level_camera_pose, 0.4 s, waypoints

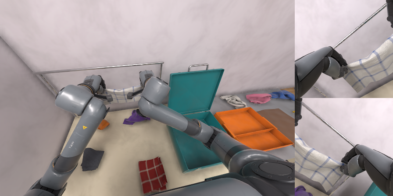R -20 324 422, -9 87 48, -15 -49 86, 0, tips 17 41 122, 24 55 124, 6 54 124, -13 50 120. L -229 324 385, -9 87 48, 16 49 -86, 0, tips 17 -41 122, 24 -56 124, 6 -55 124, -13 -51 121. Base. Head -10 45. Camera 682, 0 71 71, 100 0 0
R495581356491587548485451586000t500500500i500500500m500500500r500500500 L443581346491587548516549414000t500500500i500500500m500500500r500500500 B500500500 E500500

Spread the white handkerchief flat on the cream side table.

R498599352493593535484464592000t502509497i500494498m500498499 L445599343493593536517536408000t501493498i500506498m500502499r500501500
